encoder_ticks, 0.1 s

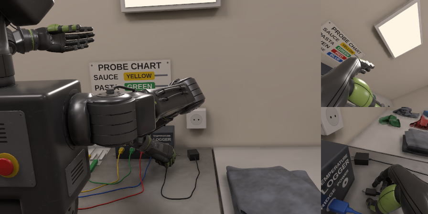R joints 88 29 -122 90 -131 86 -2, 571 -266 817, 52 -2 -86, -5 -100 0, 16, tips 15 25 124, 15 69 125, 7 43 73, -10 40 64, -22 39 58. L joints 75 14 -32 134 42 -79 138, 365 -64 1338, 5 -99 9, -100 -4 9, 96, tips 15 12 123, 21 -106 124, 4 -106 125, -13 -107 122, -28 -104 102. Torso joints 398. Base. Camera -532 -387 1325, 96 11 -25, 10 -99 -5
3054,2383,658,3068,557,3024,2029,16,15,25,124,15,69,125,7,43,73,-10,40,64,-22,39,58,2897,2212,1685,3568,2531,1147,3622,96,15,12,123,21,-106,124,4,-106,125,-13,-107,122,-28,-104,102,398,0,0,2048

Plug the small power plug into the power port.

3047,2374,667,3060,575,3047,2049,16,15,25,124,15,69,125,7,44,74,-10,40,65,-22,39,59,2897,2212,1685,3568,2531,1147,3622,96,15,12,123,21,-106,124,4,-106,125,-13,-107,122,-28,-104,102,398,0,0,2048
